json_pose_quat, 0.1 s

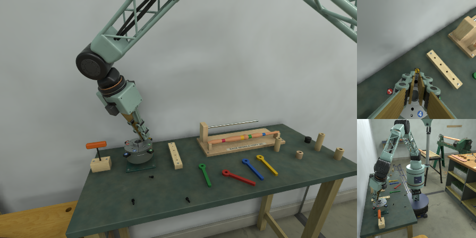R 725 -570 982, -29 -29 -91, -71 71 0, 9. Base. Camera 699 93 1325, -17 -90 -40, -98 21 -4
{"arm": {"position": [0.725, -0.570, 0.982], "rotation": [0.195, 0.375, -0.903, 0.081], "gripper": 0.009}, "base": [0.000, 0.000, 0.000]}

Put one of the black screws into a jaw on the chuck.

{"arm": {"position": [0.725, -0.570, 0.979], "rotation": [0.194, 0.375, -0.903, 0.082], "gripper": 0.008}}
